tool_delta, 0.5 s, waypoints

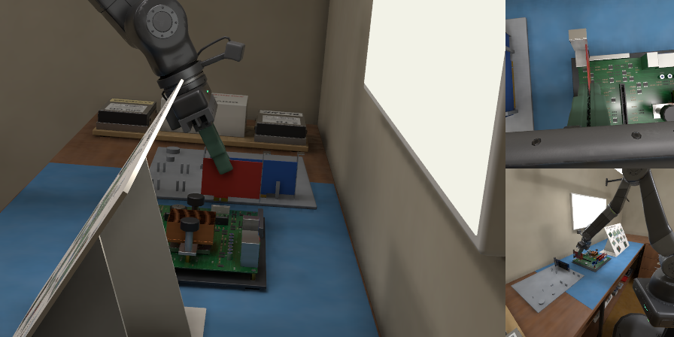R -19 315 1195, 48 88 0, 0 0 -100, 1. Base. Camera 1171, 2 26 97, 100 -7 0

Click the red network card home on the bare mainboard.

R494499511500500500499 B500500500
